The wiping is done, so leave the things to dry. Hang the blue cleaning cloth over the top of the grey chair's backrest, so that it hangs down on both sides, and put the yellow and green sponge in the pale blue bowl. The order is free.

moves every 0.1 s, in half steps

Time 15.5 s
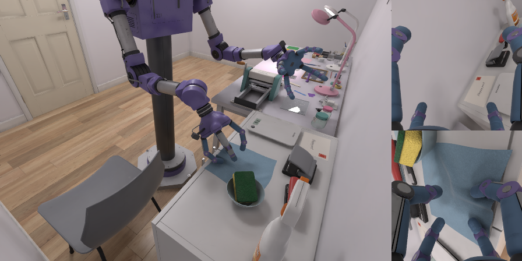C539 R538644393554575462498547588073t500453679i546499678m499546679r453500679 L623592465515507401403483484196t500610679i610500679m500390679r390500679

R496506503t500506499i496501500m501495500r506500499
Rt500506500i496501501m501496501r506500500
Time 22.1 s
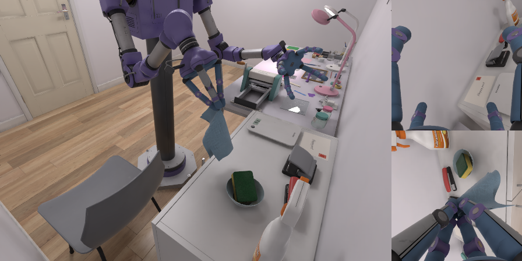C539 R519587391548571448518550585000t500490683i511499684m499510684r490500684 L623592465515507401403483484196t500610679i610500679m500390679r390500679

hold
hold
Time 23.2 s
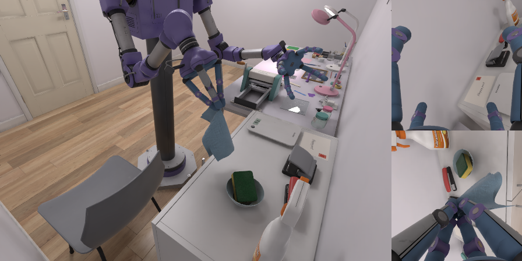C539 R519587391548571449518550585000t500490683i511499684m499510684r490499684 L624592465515507401403483484196t500610679i610500679m500390679r390500679

R459506475500494500500
R437510461501490498500t500520490i476501487m501475487r525501487
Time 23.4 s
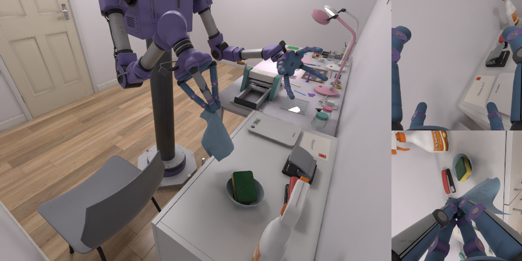C539 R514588387549571450516550585000t500490683i511499684m499510684r490499684 L623592465515507401403483484196t500610679i610500679m500390679r390500679

R427512454501488498500t500519491i478501488m501476488r523501488
R420514450500486500500t500520489i475501486m501474486r526501486
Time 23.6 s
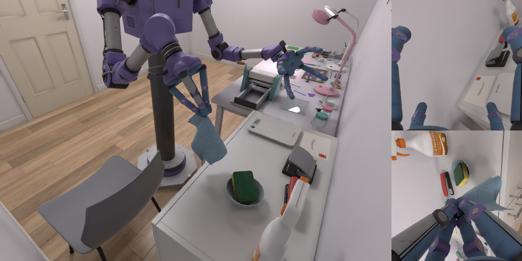C539 R506590382551571452512550586000t500490683i511499684m499510684r490500683 L623592465515507401403483484196t500610679i610500679m500390679r390500679

R418514449500486500500t500523488i472501484m501471484r529500484
R418514449498486499500t500519490i477502487m501477488r523501488
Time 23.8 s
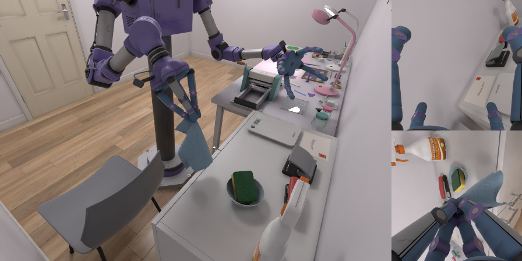C539 R498591377554571454508550586000t500490684i511498684m499509683r490499683 L624592465515507401403483484196t500610679i610500679m500390679r390500679

R416520448499488497500t500521489i475502485m501474486r526501486
R415530447501488498500t500525487i470502482m501470483r531501483
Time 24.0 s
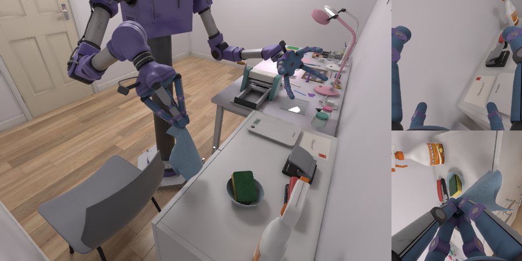C539 R489594372556571457504550586000t500490684i511498683m499509683r491499683 L623592465515507401403483484196t500610679i610500679m500390679r390500679

R418544449500490500500t500527485i467502479m501466480r534501480
R424556452500492500500t500529484i464502477m501464478r537501478
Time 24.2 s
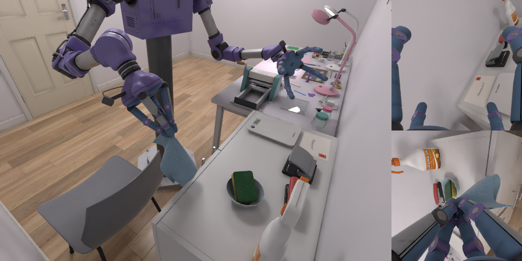C539 R481599367557571459501550587000t500490684i511498683m499509683r491499683 L623592465515507401403483484196t500610679i610500679m500390679r390500679

R432568458t500527485i467502480m501467481r534501480
R440576464t500523488i472502484m501472485r529501484
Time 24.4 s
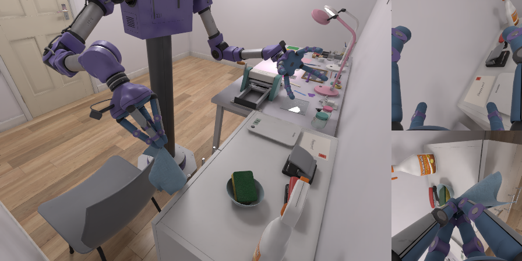C539 R474606362558571460500550587000t500490684i511498684m499509683r491499683 L623592465515507401403483484196t500610679i610500679m500390679r390500679

R447582473500502500500t500519490i478502487m501478488r523501488
R449582481501506503500
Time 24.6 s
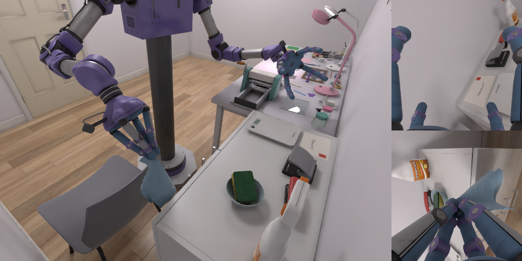C539 R469615360558571459501549587001t500490683i511499684m499510684r490500683 L623592465515507401403483484196t500610679i610500679m500390679r390500679

R456582493503512504500i478502488m501477488
R460578509504520506500i477501488
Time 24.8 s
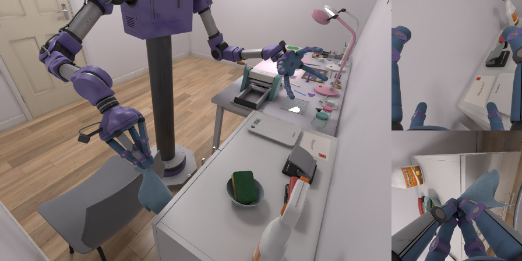C539 R464623359554572457504548587001t500491683i512499684m499511684r491500683 L623592465515507401403483484196t500610679i610500679m500390679r390500679

R461572523505526507500t500519490i476501487m501475487r524500488
R458560530505530507500t500520490i475501486m501473486r525500487
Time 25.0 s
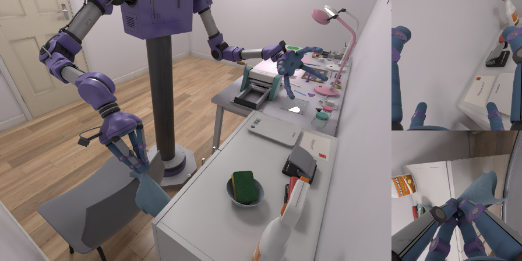C539 R459631362548574454512547588000t500491683i511499684m499511684r490500684 L623592465515507401403483484196t500610679i610500679m500390679r390500679

R452544536508534506500t500522488i472501483m501470483r529500484
R448530541508538506500t500525486i469501481m501467481r532500481
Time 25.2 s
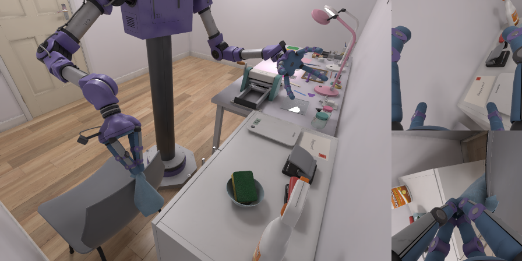C539 R454635366540577450522545587000t500490684i511498684m499509683r490499684 L623592465515507401403483484196t500610679i610500679m500390679r390500679

R445520541506538505500t500528485i466502478m501465479r536501479
R443524541505534503500t500530483i463502476m501462476r539501476
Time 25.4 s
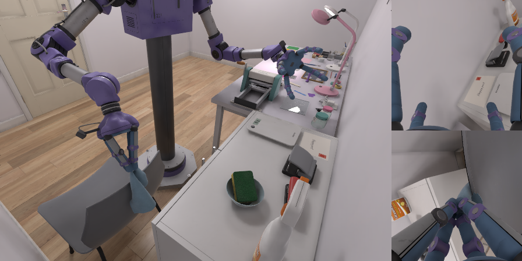C539 R448637370532578446533544584000t500490684i511498683m499509683r490499684 L624592465515507401403483484196t500610679i610500679m500390679r390500679

R447536538504526502500t500531482i461502474m501460475r541501474
R454550533502518501500t500531482
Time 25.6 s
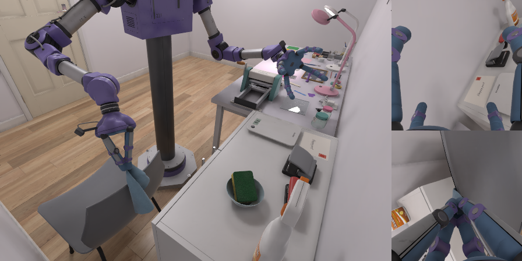C539 R442641374527578444540544581000t500490684i511498683m499509683r491499683 L623592465515507401403483484196t500610679i610500679m500390679r390500679

R466562523500510500500t500527485i466502479m501466480r535501479
R476570517498504499500t500521490i476502486m501475487r525501487
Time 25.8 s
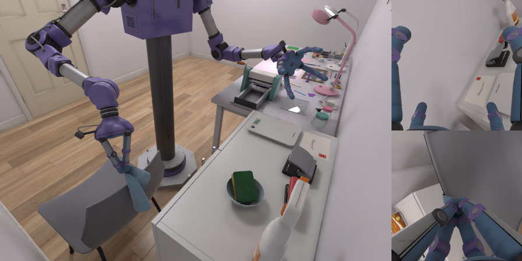C539 R439648376526578443542544579000t500490684i511498684m499509683r491499683 L624592465515507401403483484196t500610679i610500679m500390679r390500679

R486572511496502498500t500519491i478502488m501478489r523501489
R493568505495500497500t500520490i477502487m501477488r524501488
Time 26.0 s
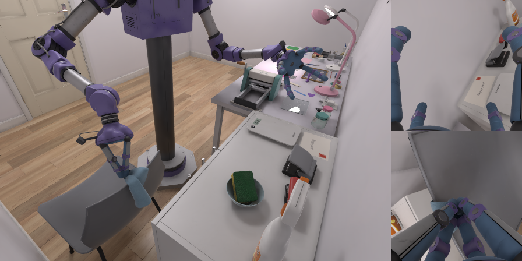C539 R438655377526577442543545579000t500491683i511499684m499510684r490500683 L623592465515507401403483484196t500610679i610500679m500390679r390500679

R503562499495500497500
R506552496496500500500t500521489i473501485m501472485r527500485
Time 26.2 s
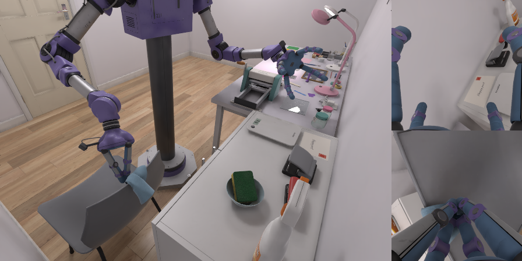C539 R438662376527576441543546578000t500490683i511499684m499510683r490499684 L623592465515507401403483484196t500610679i610500679m500390679r390500679

R505530498t500519490i477501487m501476487r524501487
Rt500520490i475501486m501474487r526501486
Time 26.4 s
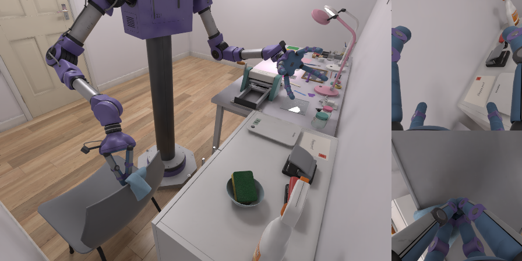C539 R438664376527576440543546578000t500490684i511498684m498510683r490499684 L623592465515507401403483484196t500610679i610500679m500390679r390500679

Rt500519491i478501488m501477489r524501488
hold
